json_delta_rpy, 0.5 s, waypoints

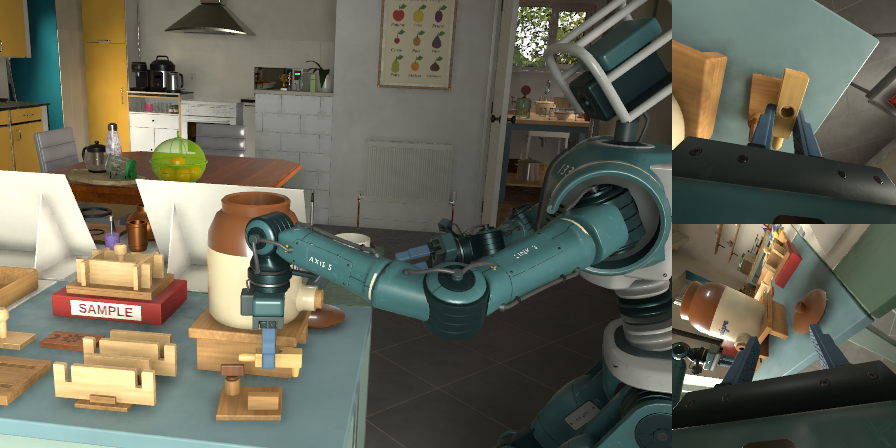R 443 -32 132, 85 47 -24, 18 -68 -71, 65. L 531 432 97, 0 0 -100, -42 91 0, 23. Camera 99 1275 569, 35 -90 -25, -93 -37 4

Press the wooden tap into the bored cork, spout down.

{"right": {"position": {"x": -0.3, "y": 0.0, "z": -0.1}, "rotation": {"roll": 0.0, "pitch": 0.0, "yaw": -0.1}}, "left": {"position": {"x": -74.9, "y": -142.6, "z": 47.8}, "rotation": {"roll": 0.1, "pitch": 0.4, "yaw": -6.4}, "grip": 0.00}}
